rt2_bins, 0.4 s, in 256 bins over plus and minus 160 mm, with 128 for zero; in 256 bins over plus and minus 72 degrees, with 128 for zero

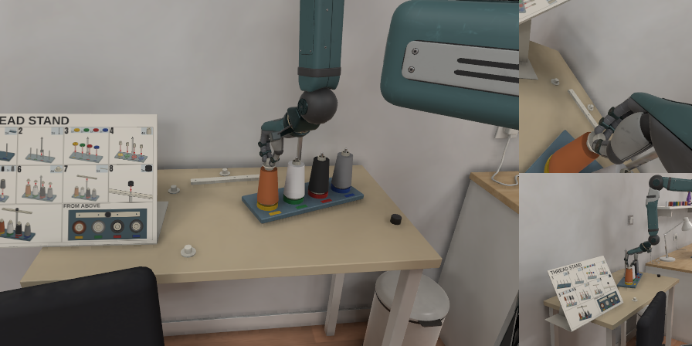R 510 -191 935, 19 -11 -98, 90 -38 22, 7, tips 15 36 123, 24 57 125, 7 59 125. Base. Camera 22 497 1309, 54 -72 -44, -79 -61 3

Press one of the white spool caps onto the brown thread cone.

0 128 128 134 128 128 128 255 128 128 128 128 128 128 128 128 128 128 128 128
